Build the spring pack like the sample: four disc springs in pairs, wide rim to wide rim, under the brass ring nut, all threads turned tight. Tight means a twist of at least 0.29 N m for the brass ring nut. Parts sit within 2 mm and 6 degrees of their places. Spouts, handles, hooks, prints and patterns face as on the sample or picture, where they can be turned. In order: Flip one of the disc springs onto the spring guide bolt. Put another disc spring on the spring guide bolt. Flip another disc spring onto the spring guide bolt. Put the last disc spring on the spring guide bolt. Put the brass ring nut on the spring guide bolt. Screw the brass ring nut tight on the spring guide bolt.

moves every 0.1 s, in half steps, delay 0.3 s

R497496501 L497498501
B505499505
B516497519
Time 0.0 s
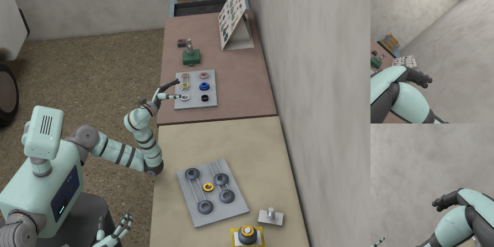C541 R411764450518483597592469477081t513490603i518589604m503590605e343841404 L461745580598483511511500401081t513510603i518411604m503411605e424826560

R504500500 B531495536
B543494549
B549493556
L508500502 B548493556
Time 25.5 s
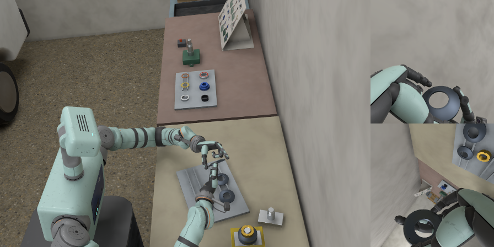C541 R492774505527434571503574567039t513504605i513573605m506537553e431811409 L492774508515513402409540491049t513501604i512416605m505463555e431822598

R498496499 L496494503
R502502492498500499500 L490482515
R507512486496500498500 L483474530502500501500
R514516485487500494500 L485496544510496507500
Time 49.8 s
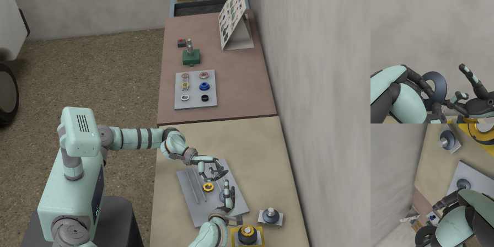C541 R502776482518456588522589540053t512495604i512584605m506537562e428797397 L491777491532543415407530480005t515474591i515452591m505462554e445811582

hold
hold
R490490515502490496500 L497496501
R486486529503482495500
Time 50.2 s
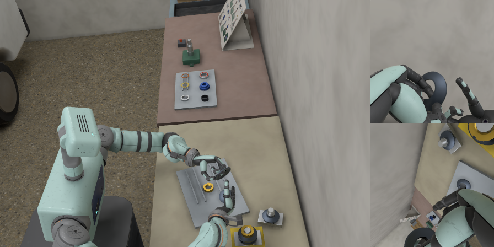C541 R502776482518456588522589540053t512495604i512584605m506537562e428797397 L493774489534532411408531476005t515474591i515452592m505462554e444814579

R485484535503482495500
R482486533502488496500
R482486529501494498500
R482488523
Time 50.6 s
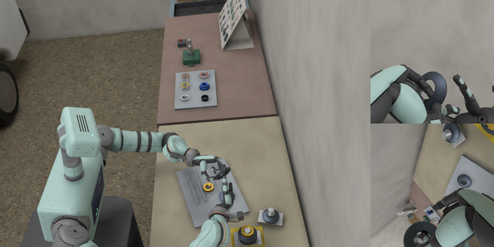C541 R500774485509454588521588543053t512495604i512584605m506537562e430798399 L493774489534532412408531476005t515474591i515452592m505462554e444814579

R488492512
hold
hold
hold
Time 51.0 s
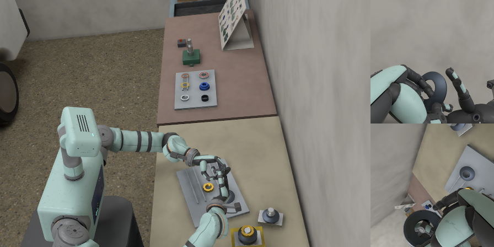C541 R496772491505453588520587545053t512495604i512584605m506537562e432797402 L493774489534532411408531476005t515474591i515452592m505462554e444814579

hold
Rt500506500i500495500
Rt500511500i500489500
Rt500511500i500489500
Rt500501500i500501500
Rt500503500i500498500m500500499
Rt501508500i501493500m500500497
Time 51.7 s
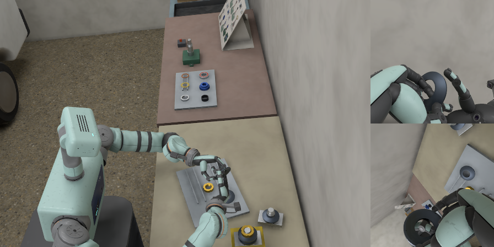C541 R496772491505453588520587545045t512500605i513578606m506537562e432797402 L493774489534532412408531476005t515474591i515452592m505462554e444814579

Rt501511500i501489500
Rm500500497
Rt500512500i500489500m500500497
hold
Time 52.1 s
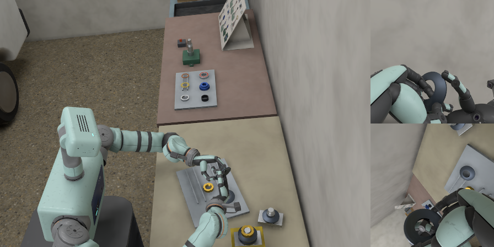C541 R496772491505453588520587545039t513504605i513575606m506537561e432797402 L493774489534532412408531476005t515474591i515452592m505462554e444814579

Rm500500497
Ri501490500
hold
Rm500500498 Lt500497499i500501500
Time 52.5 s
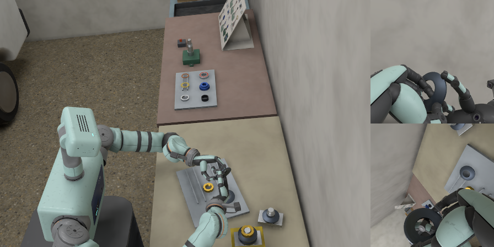C541 R496772491505453588520587545038t513505605i512573606m506537557e432797402 L493774489534532411408531476005t515474591i515452592m505462554e444814579

Lt500501500i500501500
Li500499500
Rt501512499i501491499m500501499 Lt500502499i500499499
Li500498499
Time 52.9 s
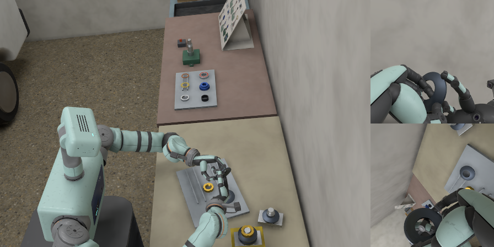C541 R496772491505453588520587545037t512505605i513573606m506537554e432797402 L493774489534532411408531476005t514475591i515451592m505462554e444814579

Lt500503500i500497500
Lt500503500i499493500m500501503
Lt500501500m500501505
Rt501509500i500492501 Lm500501506
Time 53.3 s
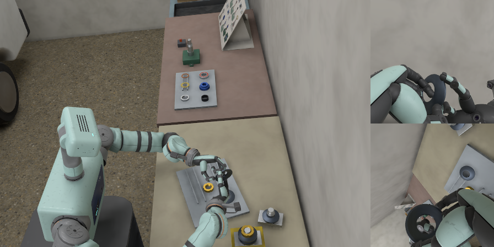C541 R496772491505453588520587545035t513507605i513571605m506538553e432797402 L493774489534532412408531476008t514477590i515450591m505462554e444814579

Ri500493501 Lm500500505
Rt501508500
Rt500510500i500491500 L496496503m500500502
Ri500490500
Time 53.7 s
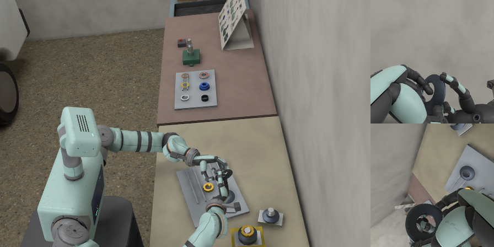C541 R496772491505453588520587545035t513507605i513572605m506538553e432797402 L493774489534532412408531476013t514479590i514443592m505464560e444814579

L496496503
R500498500 L491494509
R503500493 L483490521
R505502489 L479486530
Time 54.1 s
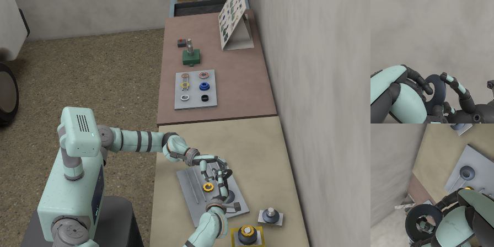C541 R496772491505453588520587545036t513507605i513572605m506538553e432797402 L493774490534532412408531476013t514478590i514443592m505464562e444814579

R505502489 L479486530
R504500491 L482488523
L490494511
hold
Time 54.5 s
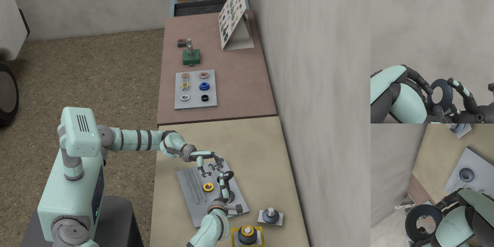C541 R498773489505453588520587545036t513506605i513571605m506538553e432798402 L490772493534532412408532476013t514478590i514443592m505464562e443814582

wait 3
R496496500
L497496501
hold
R497496501
hold
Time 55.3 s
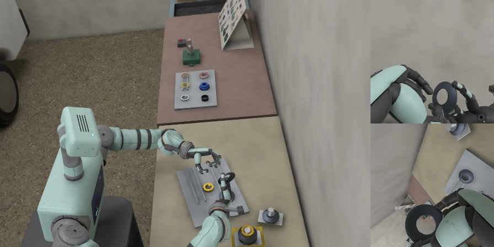C541 R498773488505453588520587545036t513506605i513571605m506538553e431798402 L488771496534532412408531476013t514478590i514443592m505464562e443814585

hold
Lt500500501i500499502
Lt501505507i499493508
Lt500517513i498481513
Lt501525512i499475510
Lt498526506i500479504
Li501487499
hold
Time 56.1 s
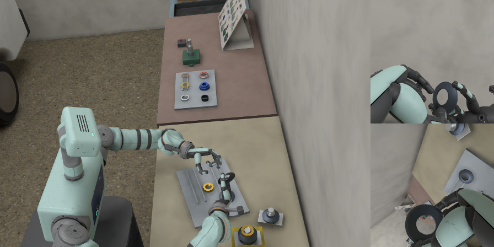C541 R498773488505453588520587545036t513506605i513571605m506538553e431798402 L489771496534532412408531476023t515484598i513434601m505464562e443813585

hold
hold
R508506502487500494500 L501516512507502503500t500494501i500505501
R519516502476500486500 L507536523516504508500
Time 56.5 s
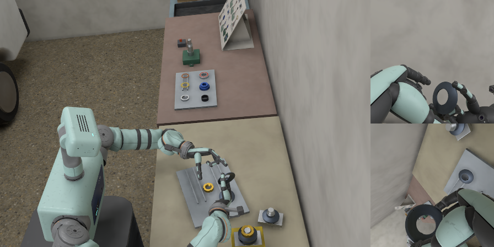C541 R498773488505453588520587545036t513506605i513571605m506538553e431798402 L489771496534532412408531476060t513510604i513411604m505464562e443813585

R522522504469502481500 L510554534525504512500i500504501
R524524505467502482500 L513566542531504515500i500502500
R525524503467502482500 L512570544532506516500
R525524503468502480500 L513570542533506514500
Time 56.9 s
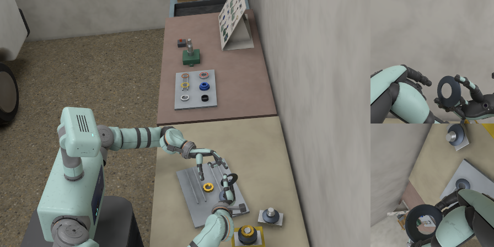C541 R501776488502464593526590534036t513506605i513571605m506538553e433796403 L490778500531541414406529481053t513505604i513415605m505464562e441813588

R523522502468502480500 L513570542533506514500
R523522502467502482500 L513572542532506516500
R524524505467502482500 L514570540532506516500
R524524505468502480500 L514572540533506514500
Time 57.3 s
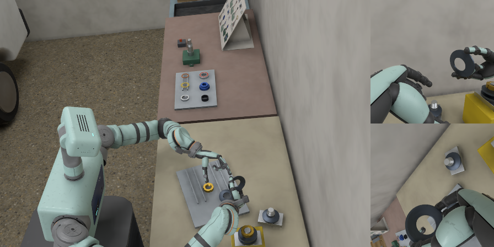C541 R507783489499488599540591511036t513506605i513571605m506538553e436790407 L493795509522564426403522491051t513504604i513417605m505464562e437810599

R524524505469502481500 L514572540533506514500
R522524504467502482500 L515570538533504514500
R522524504467502482500 L511556532527504513500
R522524504468502480500 L507540523520504510500
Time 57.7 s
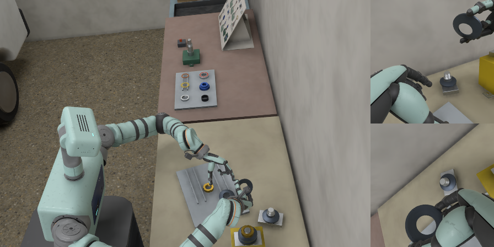C541 R514790490500513599554584489036t513506605i513571605m506538553e438786411 L496812519510582443401512500051t513504604i513417605m505464562e435808604

R522524504468502480500 L503520512512502503500
R522524506468502480500
R522524506469502481500
R522524504468502483500
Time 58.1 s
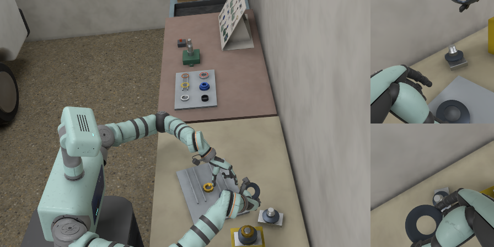C541 R520798491505537593565569469036t513506605i513571605m506538553e441782416 L498825526501591459400503504051t513504604i513417605m505464562e435806605

R522524504467502482500
R523524507468502480500
R522526506468502480500
R522526506468502480500
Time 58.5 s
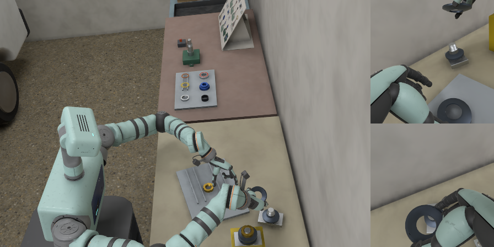C541 R526805492512558581573550453036t513506605i513571605m506538553e443781422 L498825526501592460400503504051t513504604i513417605m505464562e435806605

R522526506468502480500
R522528506469502481500
R520530505471502482500
R517532506472502484500e505508545
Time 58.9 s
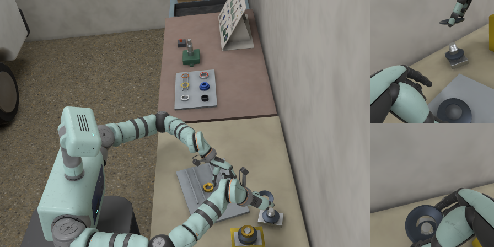C541 R532812493523573564578524443036t513506605i513571605m506538553e445780430 L498825526501591460400503504051t513504604i513417605m505464562e435806605

R509532504483502489500
R500530500494502495500
R497518496
hold
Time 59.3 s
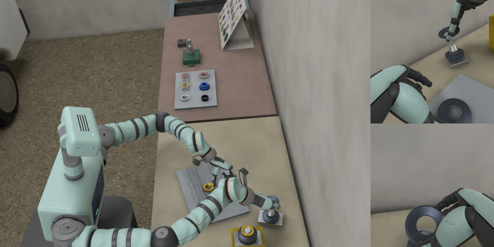C541 R537819494534582547580502439036t513506605i513571605m506538553e446782438 L498825526501591460400503504051t513504604i513417605m505464562e435806605

R496498498
hold
hold
hold
